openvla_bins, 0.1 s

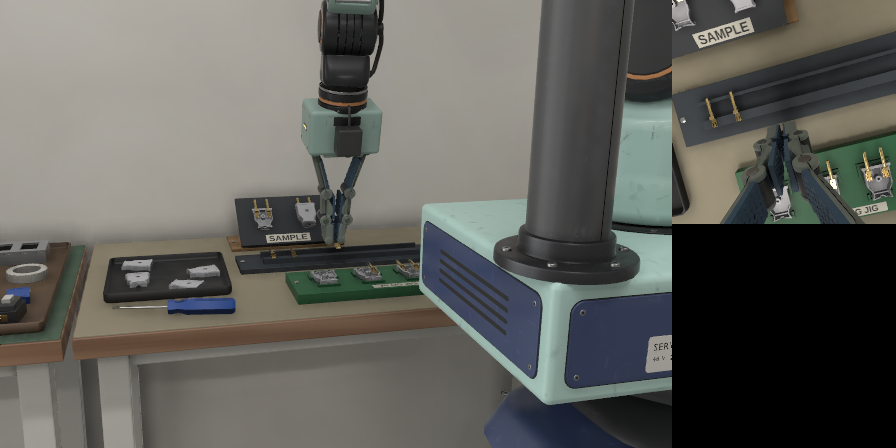R -3 7 1049, -6 89 45, 97 -5 24, 3. Base. Camera 1179, 1 -97 -25

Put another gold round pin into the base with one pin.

134 131 120 128 129 127 0 128 128 128
